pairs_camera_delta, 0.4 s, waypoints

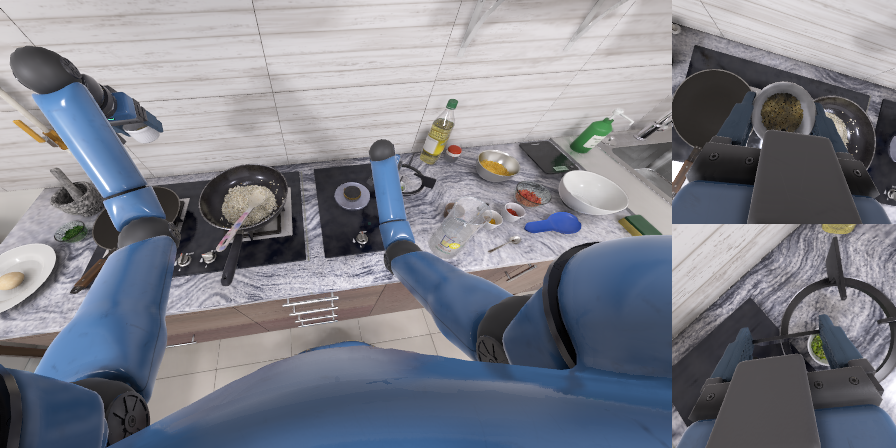R 201 -237 882, 28 -10 95, 91 35 -23, 84. L -522 -259 603, -14 -1 99, 97 -19 14, 69. Base. Head -10 56. Camera 713, 0 -56 -83

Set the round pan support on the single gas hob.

R: position x=-142 y=+40 z=-28 rotation rx=+0.1 ry=-9.6 rz=-14.7 grip=-15 | L: position x=+0 y=+0 z=-1 rotation rx=+0.1 ry=+0.0 rz=+0.0 grip=-10 | base forward=+0 left=+0 turn_left=+0.0 | head pan=+0.1 tilt=+0.0
